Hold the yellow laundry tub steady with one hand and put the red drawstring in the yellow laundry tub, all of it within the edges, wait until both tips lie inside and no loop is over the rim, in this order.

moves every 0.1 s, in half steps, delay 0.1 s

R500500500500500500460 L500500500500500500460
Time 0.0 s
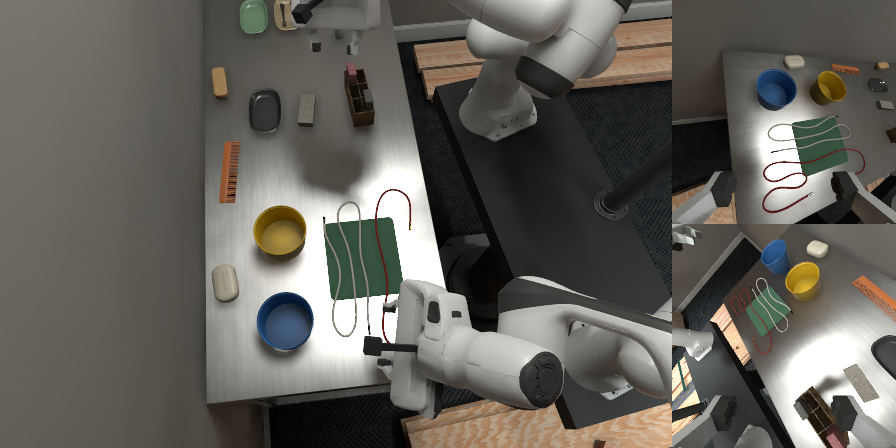C568 R495699423501575433420541544080e596664401 L517713283438573530510469594080e656648249

R495504492498498501460 L503502501500502500460
R486508478499498503460 L504508500498502501460
R473514458500494507500 L506514501497504502500
R461522439498492511467e495510492 L509520503495508503500
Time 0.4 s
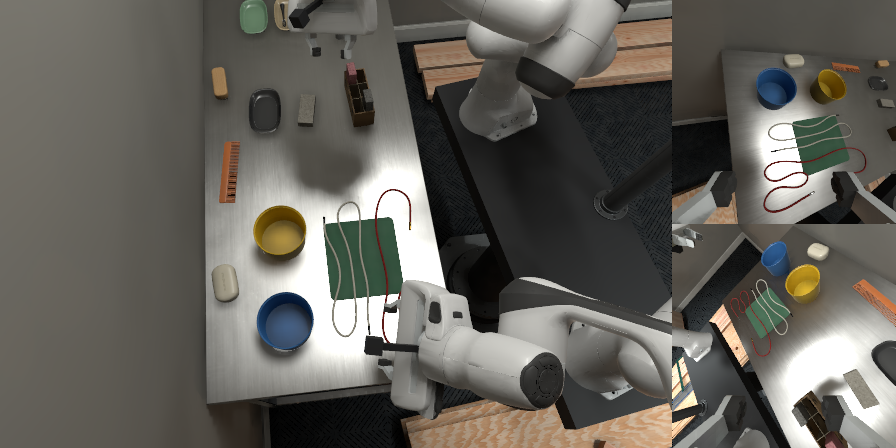C568 R493701420501574433419539543053e596664401 L518715283438573531511470595072e656648248

R452528426496490512500e490512488 L514526503493510504461
R448532419495490515500e486514490 L517532504491512504500
R445536419495490515500e484514489 L518538505489514505500
R445538419495488515500e479516490 L518544505489516505500
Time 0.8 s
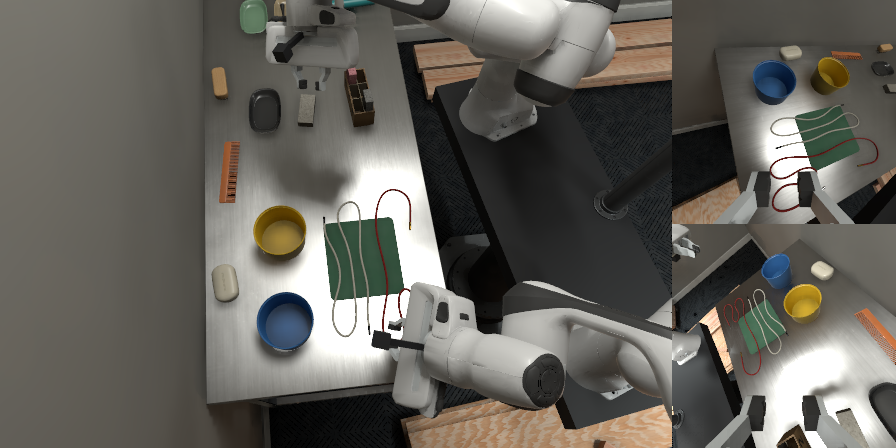C568 R482707404500572431412533534030e594666399 L521721284439573531520476595022e656649247

R446538416494488516500e476518489 L519550504489516505500
R447540418494490516500e472522487 L519552504488516508500
R446544420495490518500e470526486 L518554505488516508500e478508484
R446546420495488518500e467530486 L517558504489516505500e471510481
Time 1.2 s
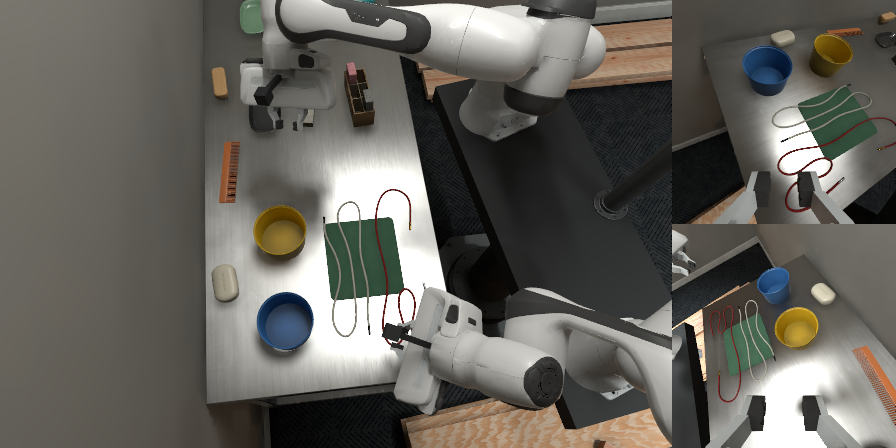C568 R470716385499570428406524524030e588670397 L525732286439572532533487593022e653650246

R449550421494488516500e464534485 L515558502491514504500e466506488
R450554425494488516500e464538485 L512554504491512504500e462504496
R452556429495488518500e463542486 L509548503493512504500e462502500
R454560432495488518500e464544488 L507542500495510503500e464500504
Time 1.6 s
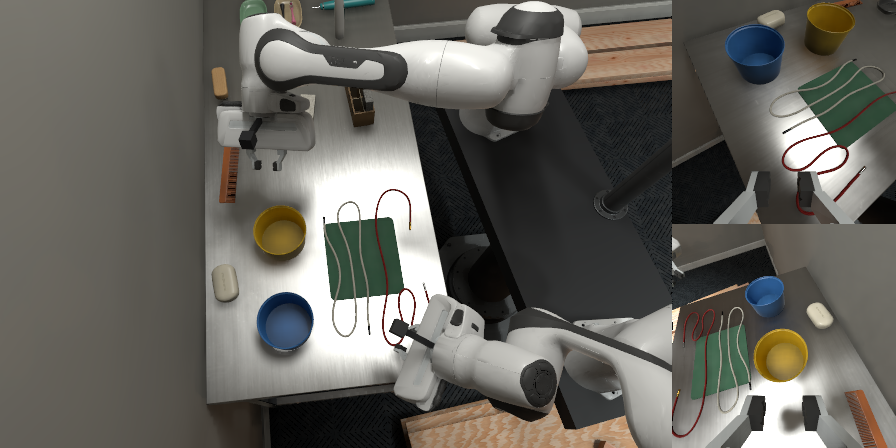C568 R458729366499567425401512512030e577680393 L528745286440573533544496589022e644651243

R461558442494490516500e467542490 L507534503494506502500e468500506
R468554454494492513500e473538491 L503528501496504500500
R478542469495494510500 L504522502498504501500
R484532479497496509500 L503516501498504501500
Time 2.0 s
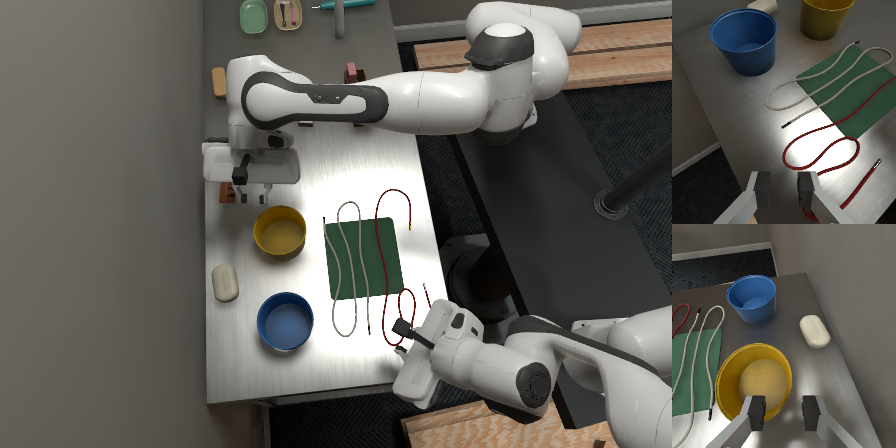C568 R452739356499564423400503505030e571687392 L530751287440573533548499588022e638651245

R492518491 L500508500
R498506497
hold
R500502500
hold
